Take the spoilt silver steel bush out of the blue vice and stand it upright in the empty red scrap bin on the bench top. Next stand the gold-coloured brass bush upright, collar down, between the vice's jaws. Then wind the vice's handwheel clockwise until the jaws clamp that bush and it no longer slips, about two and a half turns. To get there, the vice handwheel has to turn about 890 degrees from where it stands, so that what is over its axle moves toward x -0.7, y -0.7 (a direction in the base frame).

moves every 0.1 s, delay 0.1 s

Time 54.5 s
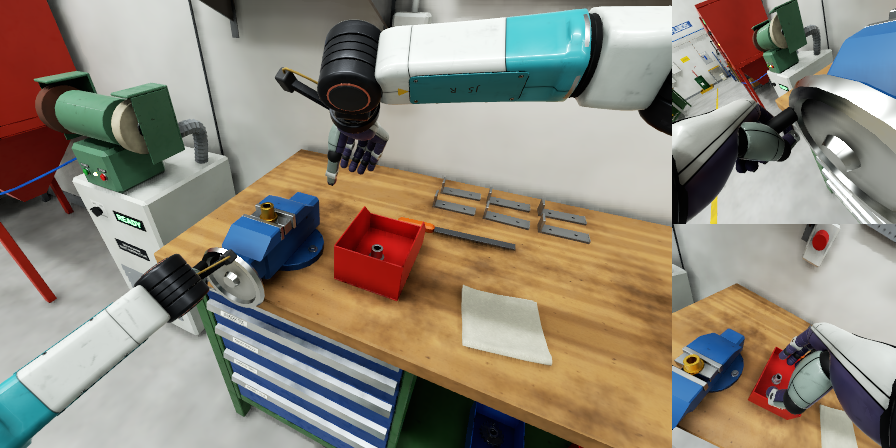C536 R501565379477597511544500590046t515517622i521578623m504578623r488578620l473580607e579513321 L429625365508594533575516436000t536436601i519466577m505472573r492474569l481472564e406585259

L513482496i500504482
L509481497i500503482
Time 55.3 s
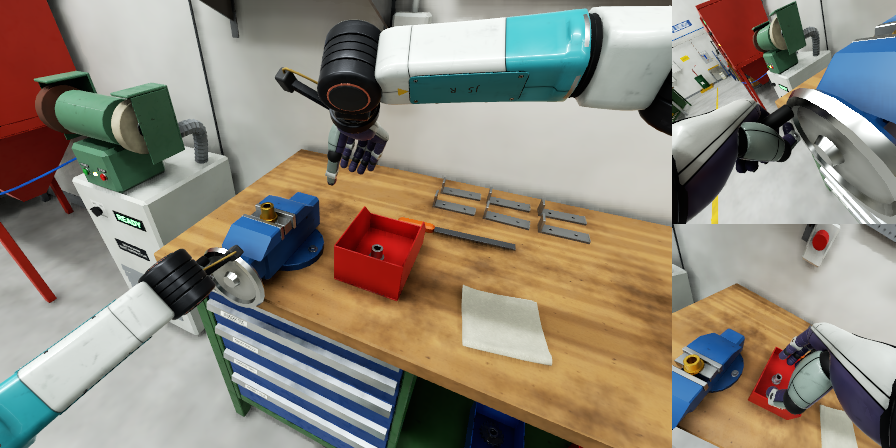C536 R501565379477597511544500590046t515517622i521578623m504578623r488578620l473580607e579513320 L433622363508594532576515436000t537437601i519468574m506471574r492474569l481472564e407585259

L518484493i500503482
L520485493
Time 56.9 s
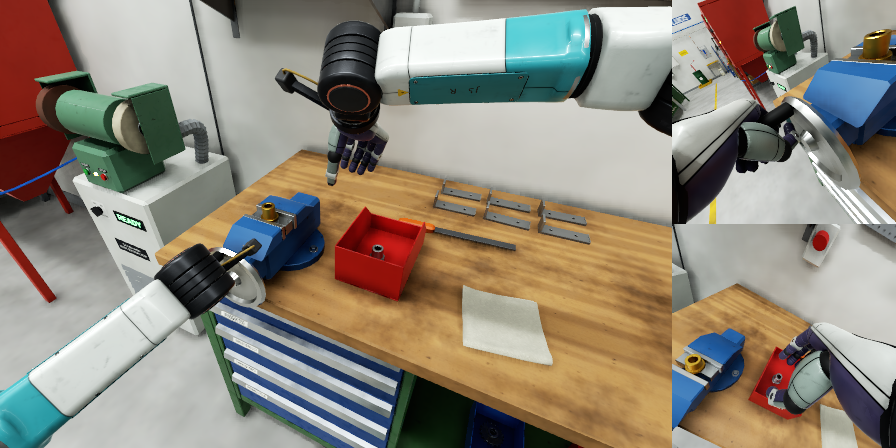C536 R501565379477597511544500590046t515517622i521578623m504578623r488578620l473580607e579513321 L443617359511594533577513437000t537437602i519468571m506471574r492474569l481472564e410586260

L534514486
L534517486t498498500i500504486
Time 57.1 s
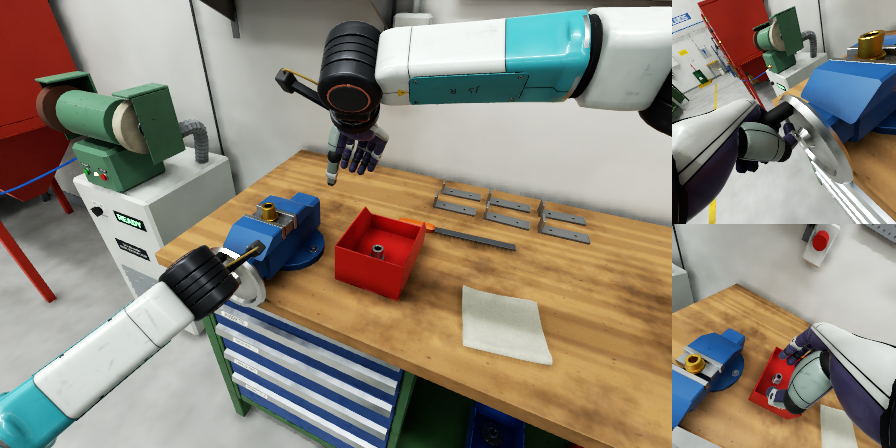C536 R501565380477597511544500590046t515517622i521578623m504578623r488578620l473580607e579513321 L445617358511594533577513437000t537437602i519468570m506471574r492474569l481472564e411587260

L533520487
L532522487t498497500i500504488
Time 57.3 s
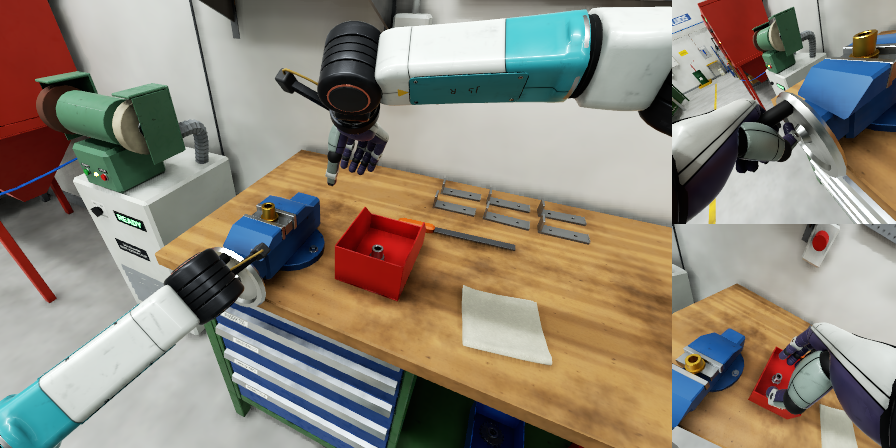C536 R501565380477597511544500590046t515517622i521578623m504578623r488578620l473580607e579513321 L447617358511594533577513437000t537437602i519468570m506471574r492474569l481472564e411588260

L532525487t498497500i501504489
L529526489t497497500
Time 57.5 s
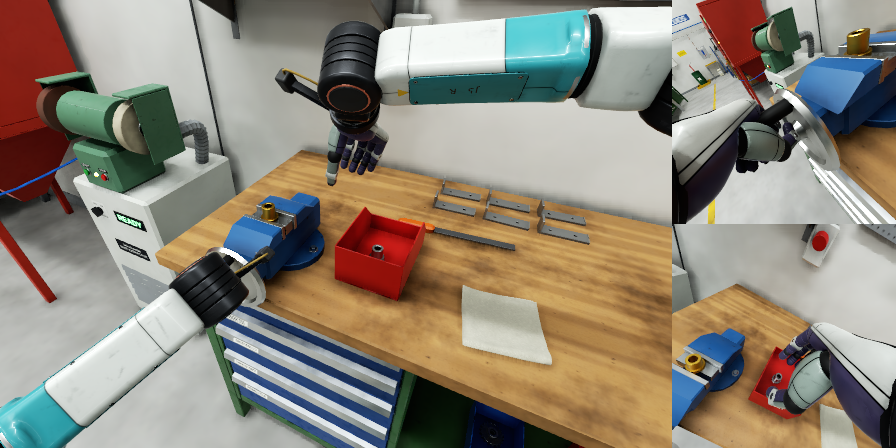C536 R501565380477597511544500590046t515517622i521578623m504578623r488578620l473580607e579513322 L448618357511594533576513437000t536436602i518469569m506471574r492474569l481472564e412588261

L525525490i501504490
Li501504491
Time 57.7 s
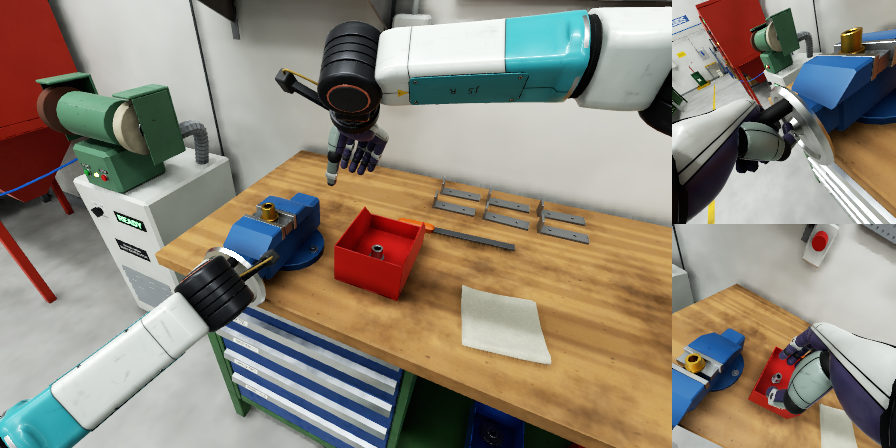C536 R501565380477597511544500590046t515517622i521578623m504578623r488578620l473580607e579513322 L450619357511594533576514436000t536436602i518470569m506471574r492474569l481472564e413589261

L503505500t498497498i500499502
Li499496506
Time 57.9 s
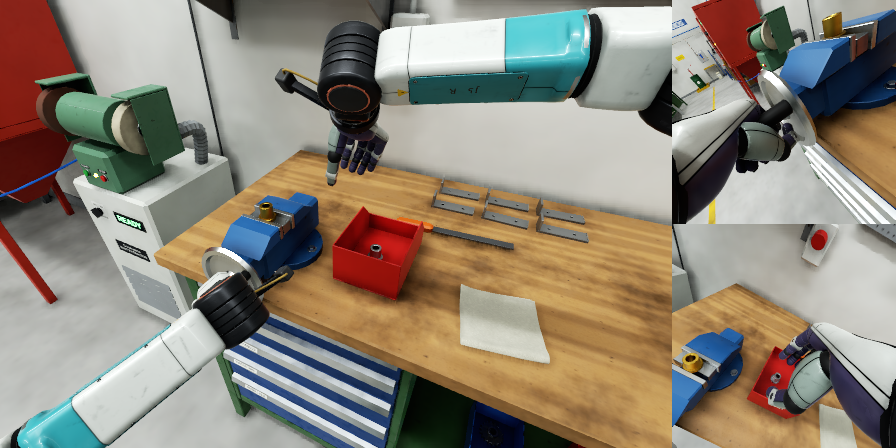C536 R500565380477597511544500590046t515517622i521578623m504578623r488578620l473580607e577513321 L453624354509594533575516435000t534436602i517471568m506471574r492474569l481472564e413591260

L502508499t499497497i499496507
L506517497i499497505
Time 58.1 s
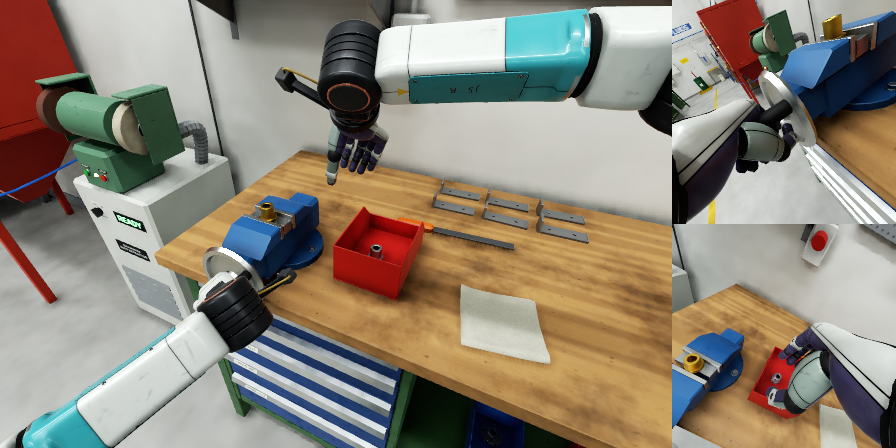C536 R501565380477597511544500590046t515517622i521578623m504578623r488578620l473580607e578513322 L454624355508594534575517436000t535436602i517469570m506471574r492474569l481472564e415592260

L505530497e506508495
L498541500t501500500e506508494
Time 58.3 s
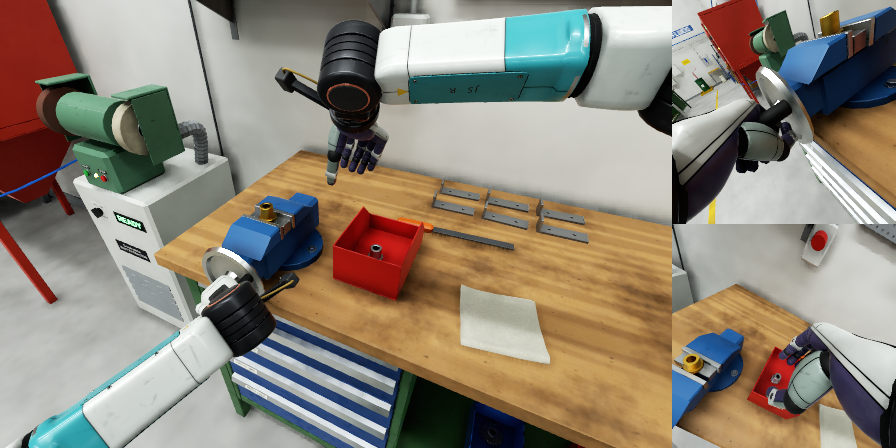C536 R500565380477597511544500590046t515517622i521578623m504578623r488578620l473580607e578513322 L455627354507594534574518436000t534434600i516467572m505471575r492474569l481472564e415593260

L492541503t502502500e505507494
L488532504e502505496
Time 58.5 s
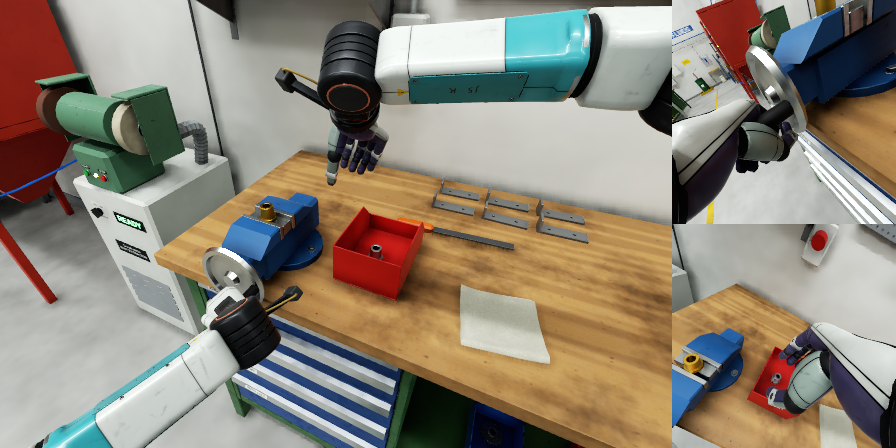C536 R500565380477597511544500590046t515517622i521578623m504578623r488578620l473580607e578513322 L455635354507594534574518436000t534434600i516467572m505471575r492474569l481472564e417594259

L488519505t501501501
L491511502
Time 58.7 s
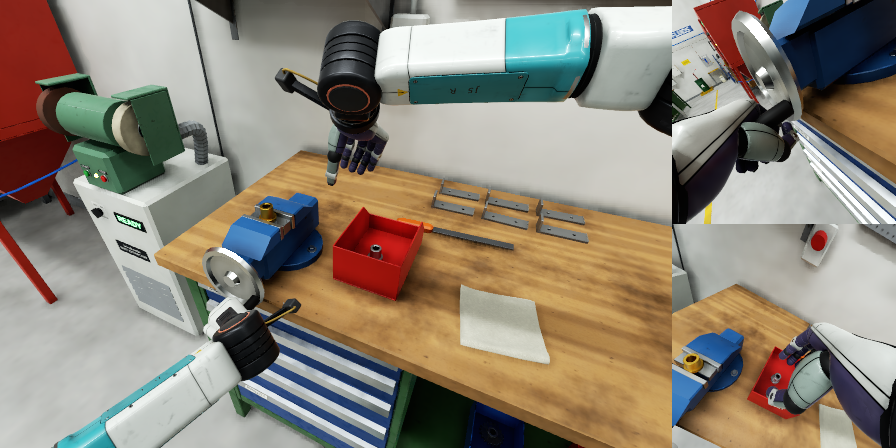C536 R500565380477597511544500590046t515517622i521578623m504578623r488578620l473580607e578513322 L453641356506594535574519436000t536436601i516467573m505471575r492474569l481472564e417595258

Lt499499501
Lt498498501
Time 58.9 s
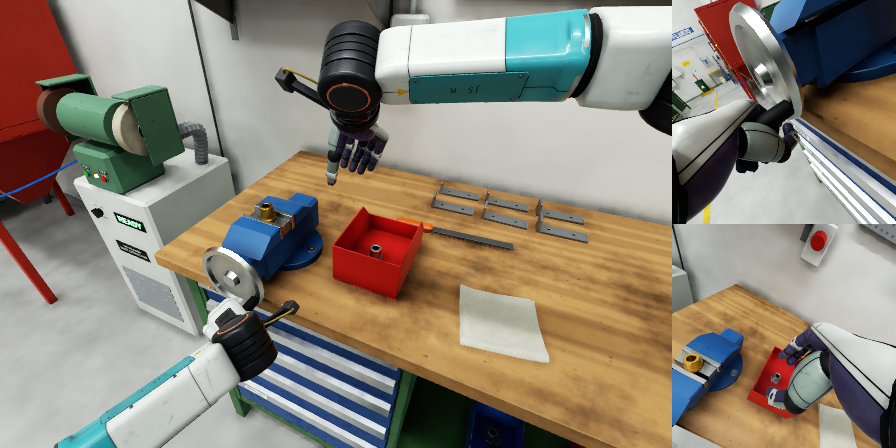C536 R500565380477597512544500590046t515517622i521578623m504578623r488578620l473580607e577513322 L453642356506593535574520436000t536437602i516467574m505471575r492474569l481472564e417595258

hold
Lt488519515i501503504m501498510r499497512l501499507
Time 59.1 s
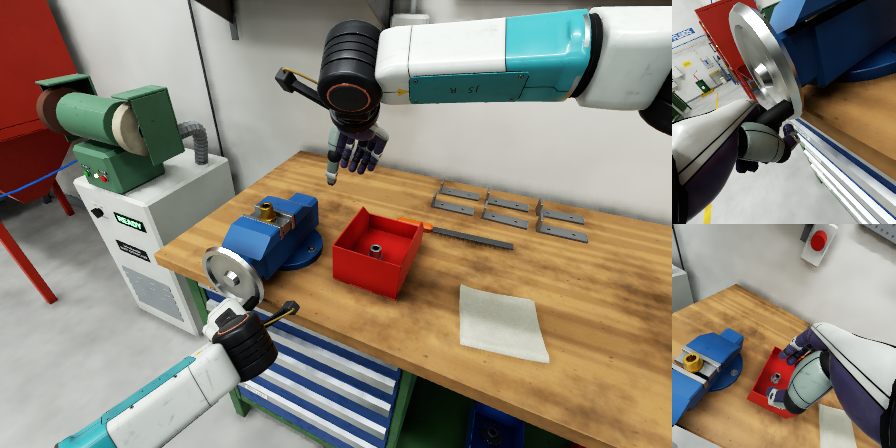C536 R500565380477597512544500590046t515517622i521578623m504578623r488578620l473580607e578513322 L453642356505593535574520436000t535438603i516466574m505471575r492474569l481472564e417595258

Lt485533515i502504502m501494514r499495514l501498508
Lt486534512i503500507m500493514r498495514l498496512
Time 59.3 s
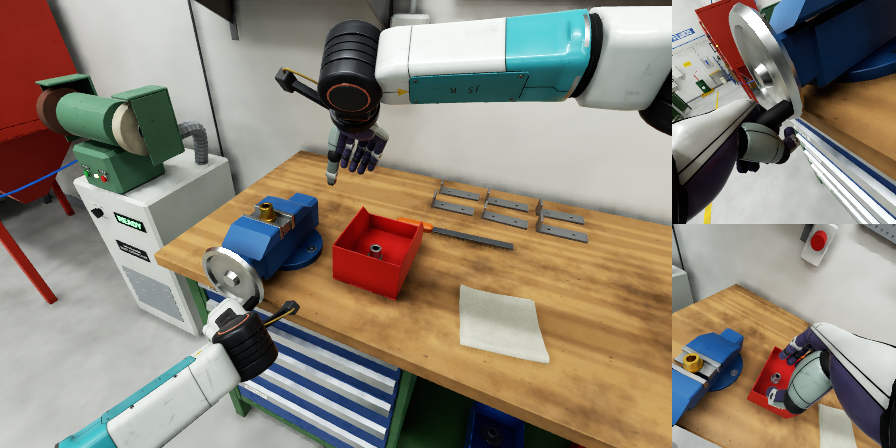C536 R500565380477597512544500590046t515517622i521578623m504578623r488578620l473580607e578513322 L453642356505593535574520436000t531446611i517468576m506470580r491473574l481472567e417595258

Lt491534504i503493514m499491514r498492514l497495512
Lt498525501i503493514m499490513r498491513l496494511
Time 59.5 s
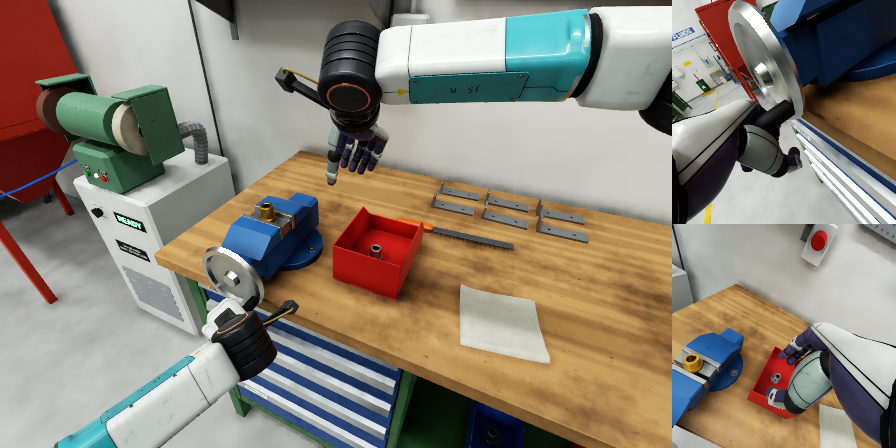C536 R500565380477597511544500590046t515517622i521578623m504578623r488578620l473580607e578513322 L452642356506594535574519436000t522469618i519469579m506465589r490470583l480469574e417595258

Lt501518501i502491513m500489513r499490513l497492511
Lt500509502i501490512m500488512r500489512l499491510
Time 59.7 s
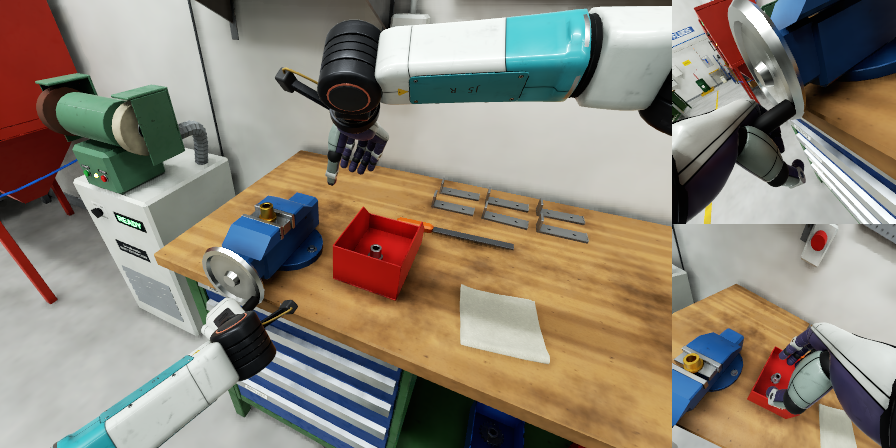C536 R501565380477597511544500590046t515517622i521578623m504578623r488578620l473580607e578513322 L452642356506594535574519436009t521486619i520463589m505459598r489464592l477466581e417595258

Lt500497501i500489511m500486511r500487511l499490509
Lt496492500i500490510m501485510r500486510l498489508
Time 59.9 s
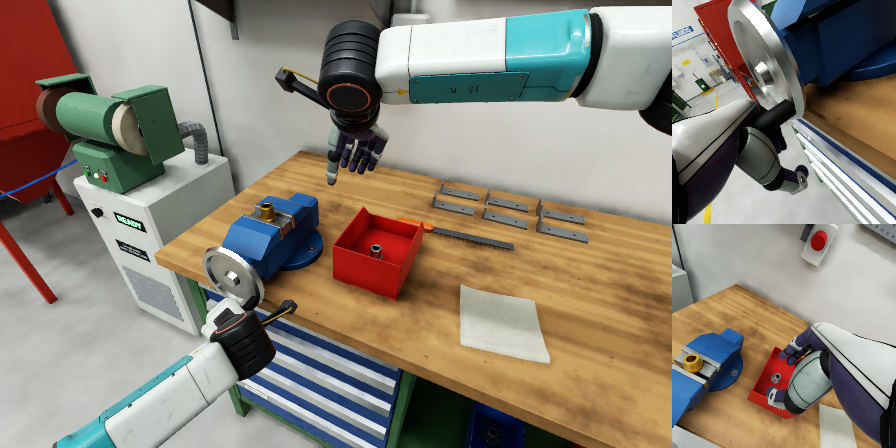C536 R500565380477597511544500590046t515517622i521578623m504578623r488578620l473580607e578513322 L452642356506594535574519436022t522491620i521458596m505451605r489457599l478460587e417595258

Li500493507m499484509r500485509l497488508
Li500495506m499483507r499484508l497491506
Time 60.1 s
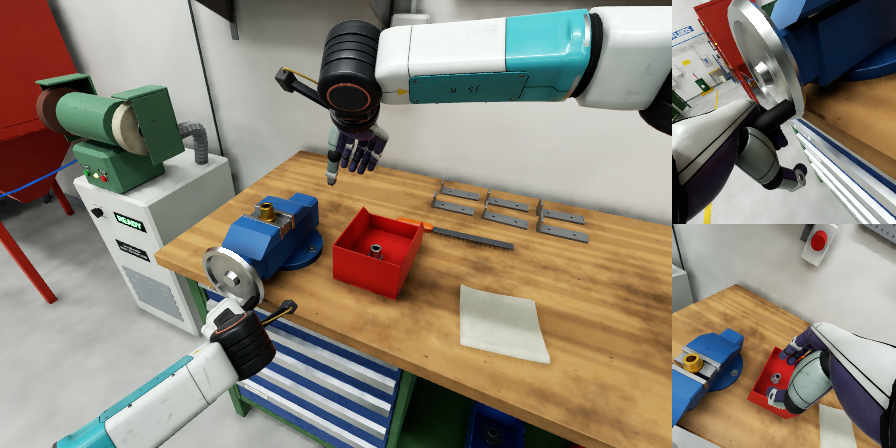C536 R500565380477597511544500590046t515517622i521578623m504578623r488578620l473580607e578513322 L452642356506594535574519436025t520486620i521451602m505442612r489448605l477453592e417595258

Li500496505m499482506r499484507l498493505
Li500497505m499485505r499484505l499495504
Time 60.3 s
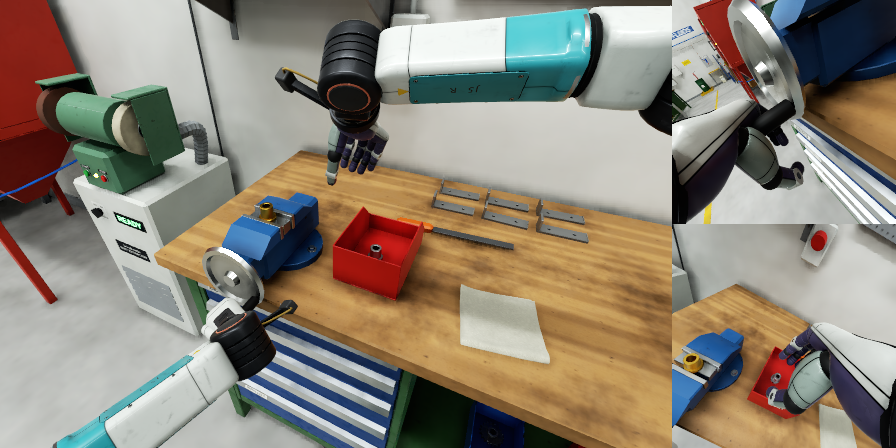C536 R500565380477597511544500590046t515517622i521578623m504578623r488578620l473580607e578513322 L452642356506594534574519436029t518484620i521448606m505432616r489439610l475447597e417595258

L497504496i500496504m500490504r500488504l500495503
L499498490t498499500i500496504m500493503r500491503l500495503
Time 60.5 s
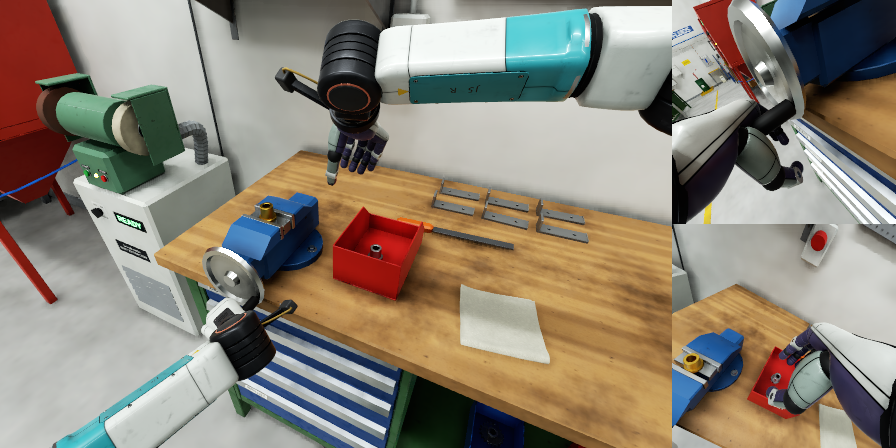C536 R500565380477597511544500590046t515517622i521578623m504578623r488578620l473580607e578513322 L452642356506594534574519436034t518483620i521446609m504422619r488429614l474444599e417595258

L496497479t497499500i500496504m500493503r500494503l500495503
L489498468t495498500i500496504r500494503l500496502
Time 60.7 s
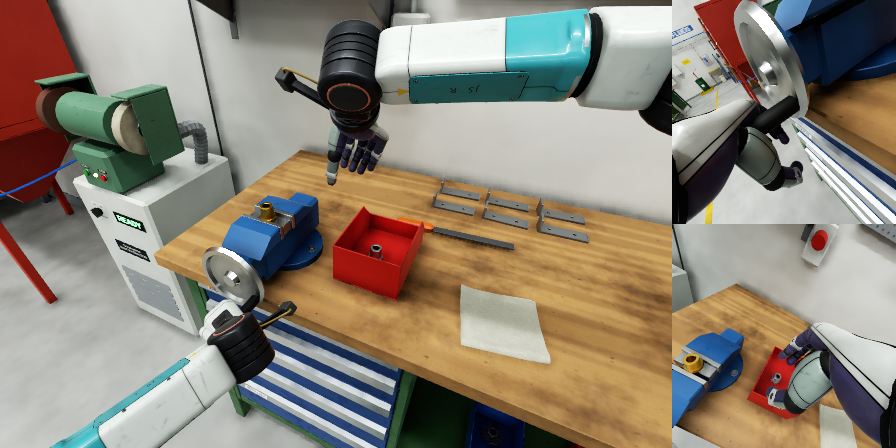C536 R501565380477597511544500590046t515517622i521578623m504578623r488578620l473580607e578513321 L452641353506594534574518436037t517483620i521444611m504418621r488424616l474441601e416595257

L482500460t496497499i500496504r500494502l500496502e472501469
L479499457i500496503r500494502l500496502e470497466
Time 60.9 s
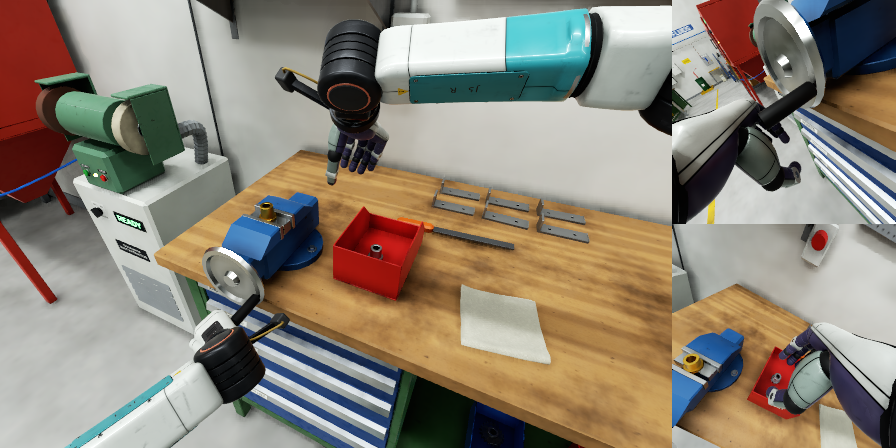C536 R501565380477597511544500590046t515517622i521578623m504578623r488578620l473580607e578513321 L449641345507594534575518436039t514482620i521441614m504414623r488420618l474439602e412596252

L479495458i500495503r499494501l500496502e471495466
L481491461i500495503l500496502e474493469
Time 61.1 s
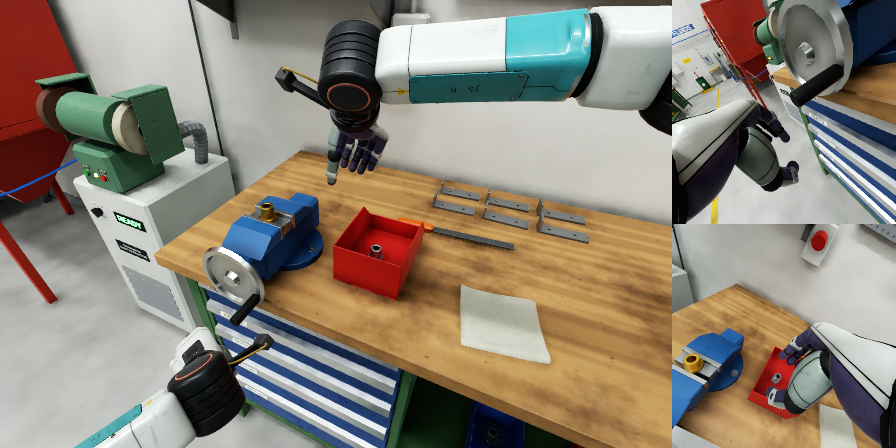C536 R501565380477597511544500590046t515517622i521578623m504578623r488578620l473580607e578513321 L445640336507594534575518436038t513480619i521439616m504414623r488416619l474436604e406596244

L484490468i500495503l500495501
L488491478i500496503l499495501
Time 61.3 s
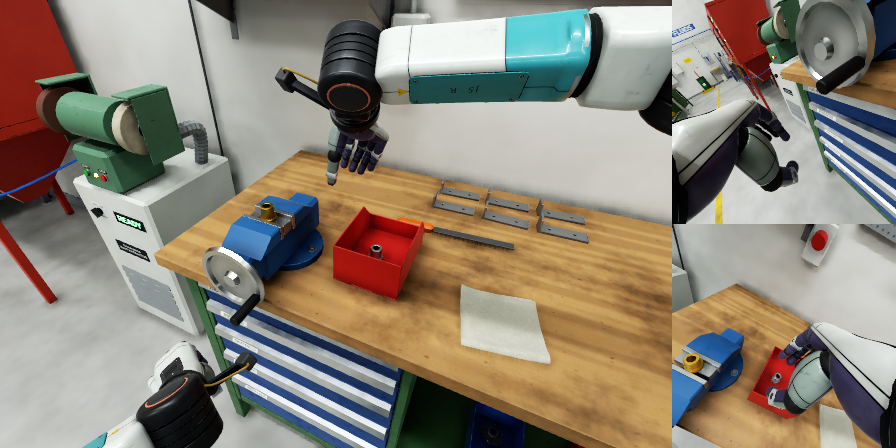C536 R501565380477597511544500590046t515517622i521578623m504578623r488578620l473580607e578513322 L441638328507594535574518436040t513480619i521435618m504414623r487414619l474433605e400594237

L494495487i500495502l499495501
L498498495i500495502l499496501
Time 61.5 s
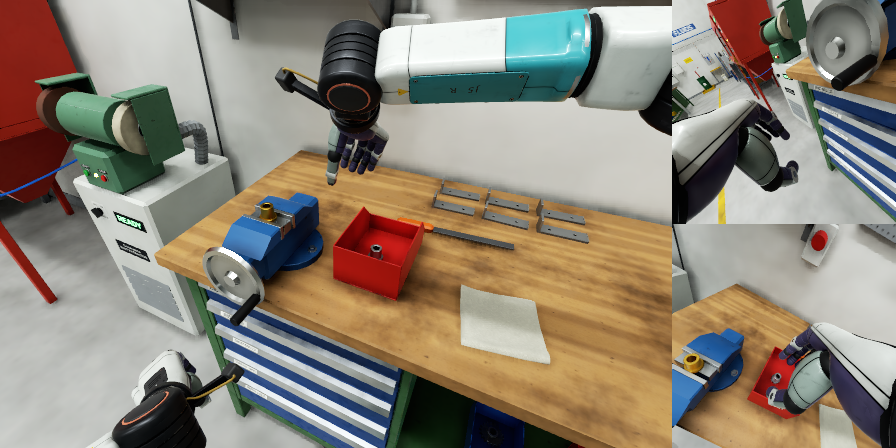C536 R501565380477597511544500590046t515517622i521578623m504578623r488578620l473580607e578513322 L439636324507594535575518436041t513480619i521433619m504414623r487413619l474430605e396593233

Li500494502l500496501
Li500495502l500496500
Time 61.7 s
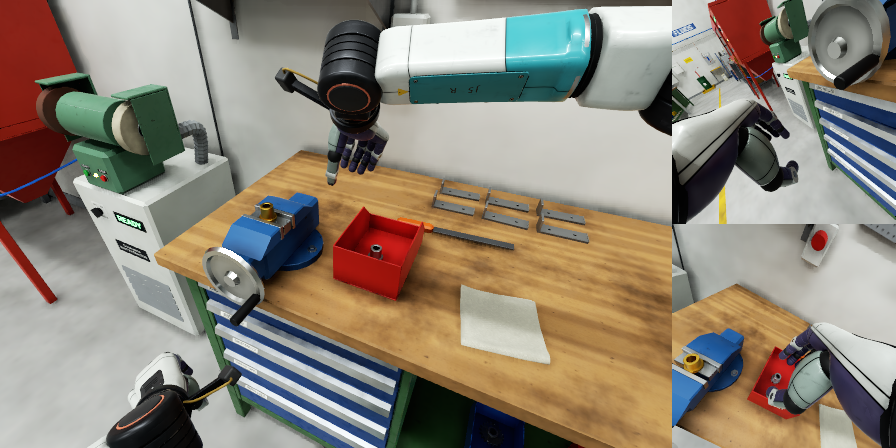C536 R501565380477597511544500590046t515517622i521578623m504578623r488578620l473580607e578513321 L439636323507594534575518436043t513480619i521429620m504414623r487413619l473428606e396593232

Li500495501l500496500
Li500495501l499495500
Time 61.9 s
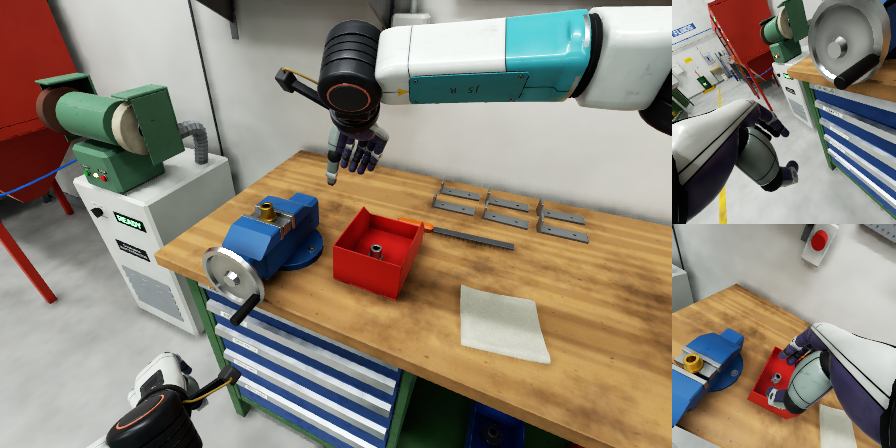C536 R501565380477597511544500590046t515517622i521578623m504578623r488578620l473580607e578513321 L439636323507594534575518436045t513480619i521426622m504414623r487413619l473425606e396593232

Li500494501l499497500
Ll499497500
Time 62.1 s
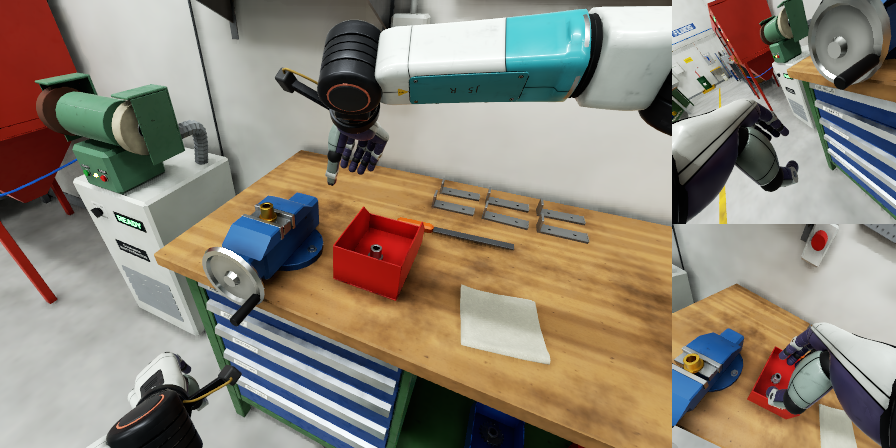C536 R501565380477597511544500590046t515517622i521578623m504578623r488578620l473580607e578513321 L439636323507594534575518436046t513480619i521423622m504414623r487413619l472422606e396593232

Li500495501l499497500
Li500495500
Li500495500l500497500
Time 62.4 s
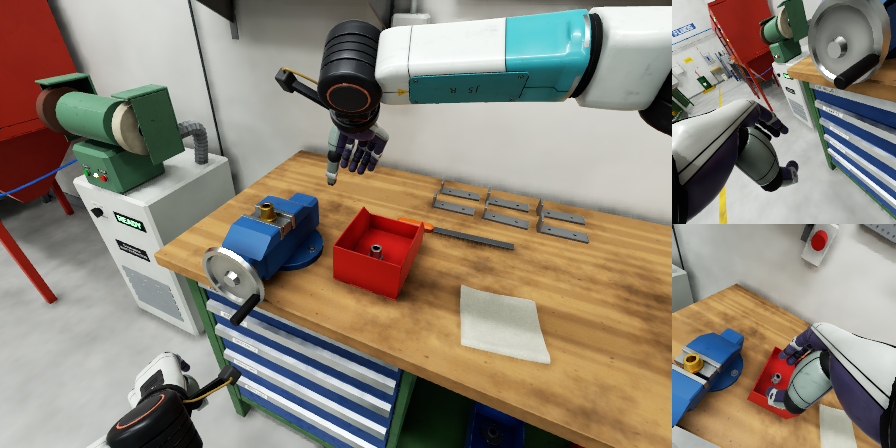C536 R501565380477597511544500590046t515517622i521578623m504578623r488578620l473580607e578513321 L439636323507594534575518436048t513480619i521419623m504414623r487413619l472420606e396593232

Ll500497500
L500499499l500496499
